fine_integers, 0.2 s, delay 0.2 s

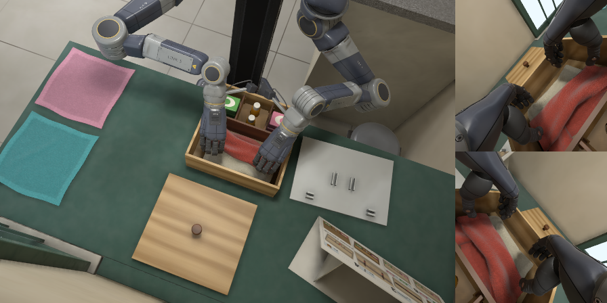R 468 46 92, 3 0 -100, 94 34 3, 54, tips 15 12 124, 21 81 126, 4 81 126, -13 81 122, -28 83 110. L 468 201 91, 3 0 -100, -94 34 -3, 53, tips 16 -12 124, 21 -81 125, 4 -81 125, -12 -81 122, -28 -82 109. Base. Camera 891 154 1130, -36 -6 -93, -33 94 7
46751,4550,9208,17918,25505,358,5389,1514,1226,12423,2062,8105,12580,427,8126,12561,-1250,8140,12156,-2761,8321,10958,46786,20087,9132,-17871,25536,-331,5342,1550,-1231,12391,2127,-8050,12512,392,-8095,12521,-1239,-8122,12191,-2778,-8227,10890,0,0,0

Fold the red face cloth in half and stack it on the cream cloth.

45533,4424,7363,18247,25767,-263,1715,1515,2957,12430,2062,5939,12528,427,5953,12506,-1253,6032,12163,-2771,6381,10958,46219,20105,7201,-18053,25772,-37,1818,1476,-3007,12397,2128,-6131,12516,391,-6235,12526,-1241,-6373,12200,-2782,-6497,10890,1,2,-3
